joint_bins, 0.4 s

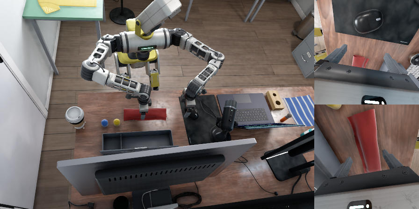R joints 112 28 -111 98 -72 78 -16, 442 -99 71, 0 0 -100, -99 17 0, 90. L joints 99 33 -87 86 97 -98 -45, 490 146 116, 0 -1 -100, 99 -17 1, 110. Torso joints 281. Base. Camera 1010 -309 1216, -45 23 -86, 26 96 12

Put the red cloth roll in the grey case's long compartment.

127 115 132 124 130 128 138 208 131 143 132 130 129 120 116 255 128 128 128 128
